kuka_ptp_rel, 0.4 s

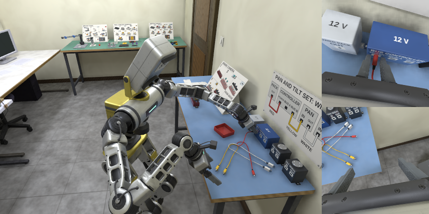R joints 57 47 -44 126 -121 86 33, 465 -135 974, 56 32 -77, 50 -87 0, 110. L joints 58 54 -61 88 -146 72 66, 592 401 853, 56 35 -75, 53 -85 0, 24. Torso joints 350. Base. Camera 550 -752 1627, -40 76 -51, 89 45 -2

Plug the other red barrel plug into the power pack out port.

R: PTP_REL {A1 0.10, A2 -0.03, A3 0.04, A4 -0.02, A5 0.09, A6 0.09, A7 0.01}
L: PTP_REL {A1 1.10, A2 1.99, A3 -0.03, A4 4.31, A5 1.54, A6 2.29, A7 0.15}
